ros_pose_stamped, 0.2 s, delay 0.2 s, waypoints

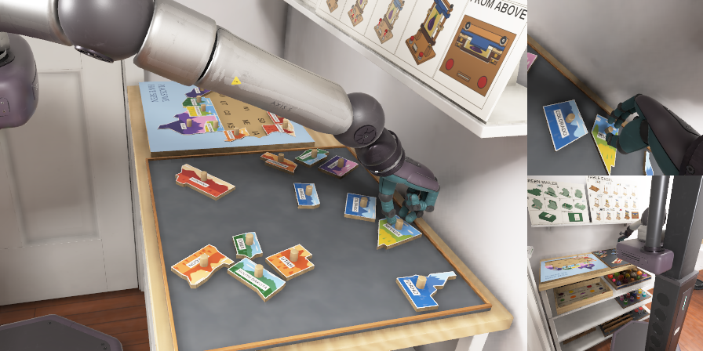R 689 -323 41, 9 0 -100, 100 0 9, 15, tips 15 31 125, 24 61 126, 6 61 125, -10 41 66, -21 39 59. Base. Camera 165 -879 511, 37 79 -49, 92 -39 6
pose: {position: {x: 0.6893, y: -0.3230, z: 0.0411}, orientation: {x: 0.707, y: 0.706, z: 0.033, w: 0.032}}
gripper: {position: 0.0148}
thumb: {thumb_x: 0.0146, thumb_y: 0.0312, thumb_z: 0.1247}
index: {index_x: 0.0241, index_y: 0.0610, index_z: 0.1256}
middle: {middle_x: 0.0059, middle_y: 0.0609, middle_z: 0.1253}
ring: {ring_x: -0.0096, ring_y: 0.0405, ring_z: 0.0660}
little: {little_x: -0.0210, little_y: 0.0391, little_z: 0.0592}
base: {forward: 0.0000, left: 0.0000, turn_left: 0.000}

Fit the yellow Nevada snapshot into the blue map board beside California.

pose: {position: {x: 0.6893, y: -0.3233, z: 0.0298}, orientation: {x: 0.707, y: 0.706, z: 0.033, w: 0.032}}
gripper: {position: 0.0000}
thumb: {thumb_x: 0.0146, thumb_y: 0.0388, thumb_z: 0.1245}
index: {index_x: 0.0242, index_y: 0.0519, index_z: 0.1257}
middle: {middle_x: 0.0059, middle_y: 0.0531, middle_z: 0.1253}
ring: {ring_x: -0.0098, ring_y: 0.0398, ring_z: 0.0647}
little: {little_x: -0.0207, little_y: 0.0391, little_z: 0.0593}
base: {forward: -0.0003, left: -0.0004, turn_left: 0.000}
